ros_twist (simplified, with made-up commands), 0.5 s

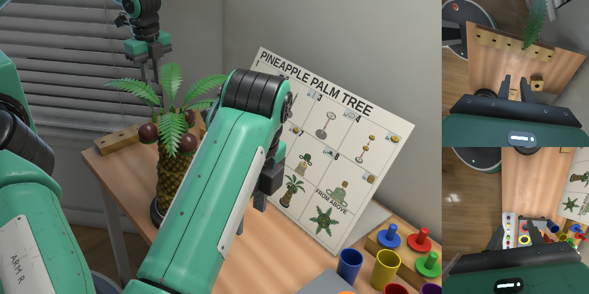R 327 -522 242, 0 0 -100, 98 17 0, 51. L 499 16 190, 0 -6 -100, 100 1 0, 22. Camera -1 -835 727, 52 60 -61, 76 -65 0

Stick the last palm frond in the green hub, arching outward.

right_twist: {linear: {x: 0.000, y: 0.000, z: 0.000}, angular: {x: 0.00, y: 0.00, z: 0.00}}
right_gripper: {position: 0.051}
left_twist: {linear: {x: 0.035, y: 0.077, z: -0.147}, angular: {x: -0.02, y: 0.00, z: -0.13}}
left_gripper: {position: 0.022}
